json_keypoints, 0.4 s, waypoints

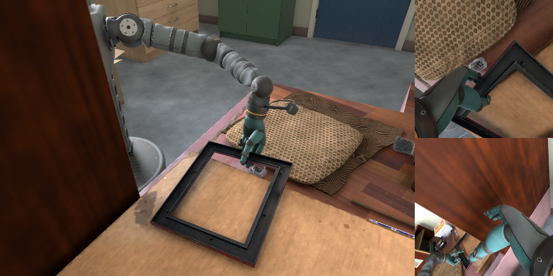R 376 16 432, 15 92 -36, 97 -20 -11, 96, tips 15 -12 123, 21 106 124, 4 106 125, -13 107 122, -28 104 102. L 430 466 85, 51 -63 -59, 37 -46 81, 15, tips 16 -32 123, 23 -63 125, 6 -62 124, -10 -41 57, -22 -40 52. Camera 1060 255 667, -79 13 -60, 19 98 -5
{"right": {"points": [357.2, -94.6, 474.6, 319.1, 27.9, 438.3, 431.9, 4.2, 425.3], "thumb": [14.9, -12.0, 123.1], "index": [21.1, 105.6, 124.2], "middle": [3.9, 106.3, 125.3], "ring": [-12.6, 106.7, 121.6], "little": [-28.2, 104.3, 102.2]}, "left": {"points": [369.0, 541.9, 155.8, 436.4, 458.3, 99.3, 423.4, 474.3, 71.0], "thumb": [15.9, -32.5, 123.4], "index": [23.0, -63.3, 125.0], "middle": [6.1, -61.6, 123.9], "ring": [-9.6, -41.2, 57.3], "little": [-21.9, -40.3, 51.6]}}

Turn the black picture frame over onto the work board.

{"right": {"points": [357.0, -94.6, 474.6, 318.9, 27.9, 438.4, 431.7, 4.2, 425.5]}, "left": {"points": [367.3, 542.8, 153.1, 440.3, 452.2, 108.0, 414.2, 484.7, 53.1], "thumb": [14.9, -16.5, 123.7], "index": [24.0, -84.2, 124.3], "middle": [6.1, -76.6, 125.1], "ring": [-9.6, -40.1, 64.1], "little": [-21.1, -39.3, 56.6]}}
